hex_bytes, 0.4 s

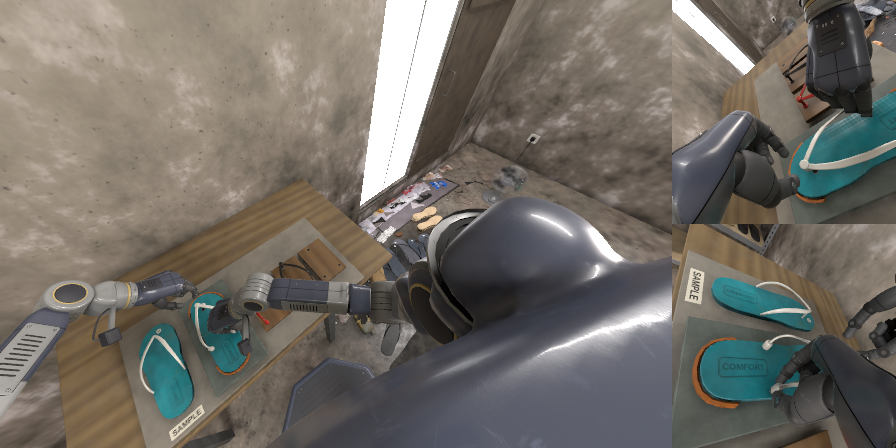R -295 694 153, -5 100 -1, -99 -5 -15, 0, tips 15 37 123, 18 58 124, 7 45 63, -10 43 56, -22 41 51. L -421 636 216, 4 100 3, -73 5 -69, 12, tips 15 -27 124, 15 -66 125, 6 -43 74, -10 -40 66, -21 -39 60. Base. Camera 1575, 0 79 61, 100 0 0

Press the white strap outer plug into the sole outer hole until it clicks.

80C7F784D800800800FFF800800800800800800800800800800800800800800800800800800800800800DF3800800800800800800800800800800800800800800800800800800
